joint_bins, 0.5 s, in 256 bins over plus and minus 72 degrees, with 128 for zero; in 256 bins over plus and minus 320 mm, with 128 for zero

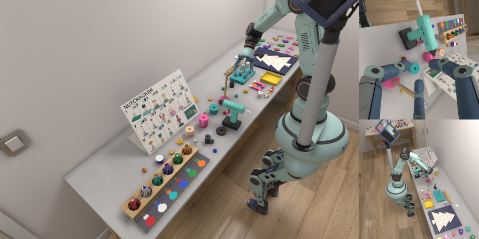R joints 22 14 117 40 77 -92, 339 17 238, -15 70 -70, 71 57 41, 38, tips 0 -26 147, 24 13 147, -24 14 147. Torso joints 282. Base. Camera -135 1031 970, 49 -52 -70, -76 -65 -6

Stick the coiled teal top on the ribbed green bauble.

122 136 123 97 87 134 49 128 130 127 125 127 127 129 127 127 128 128 128 128
